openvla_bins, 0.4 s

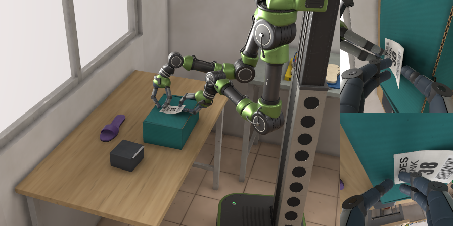R -41 -38 2231, -1 100 0, 96 1 -29, 8, tips 0 -13 145, 12 12 147, -12 12 146. L 67 -31 2200, -80 31 52, 50 82 29, 15, tips 0 17 146, 12 -15 147, -12 -16 147. Base. Camera 1255, 0 -86 -51

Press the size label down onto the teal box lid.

128 125 126 128 128 128 16 128 128 128 128 128 128 128 128 128 157 125 93 128 128 128 79 128 138 128 128 119 128 128 118 128 128 128 128
